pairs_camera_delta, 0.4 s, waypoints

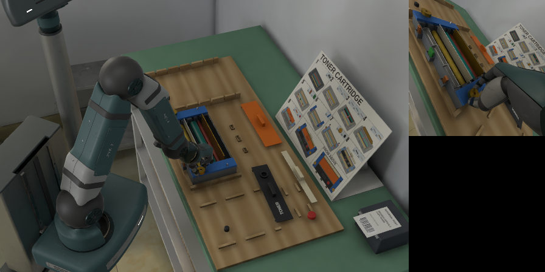R -12 105 1743, 0 69 72, 71 -51 49, 10, tips 12 30 124, 16 64 125, 6 45 71. Base. Camera 1386, 0 -71 -71

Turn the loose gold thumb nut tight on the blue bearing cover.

position x=+0 y=+0 z=-1 rotation rx=+0.0 ry=+0.1 rz=+0.1 grip=+6 thumb thumb_x=+3 thumb_y=-4 thumb_z=+0 index index_x=-1 index_y=+5 index_z=+0 middle middle_x=+0 middle_y=+0 middle_z=+0 | base forward=+0 left=+0 turn_left=+0.0
